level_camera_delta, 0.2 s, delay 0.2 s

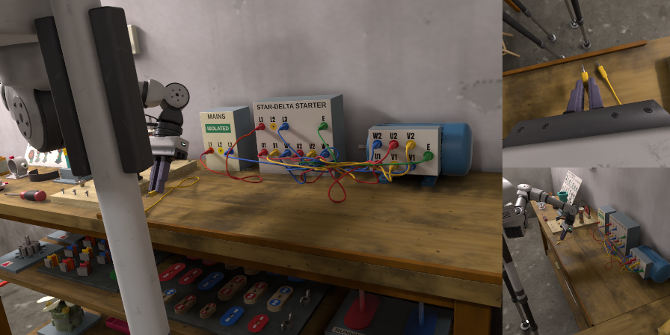R -255 277 932, -25 87 -43, -87 0 50, 10. Base. Camera 343, -3 26 96, 99 11 0

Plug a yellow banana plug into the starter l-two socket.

R538446523500552500490 B500500500
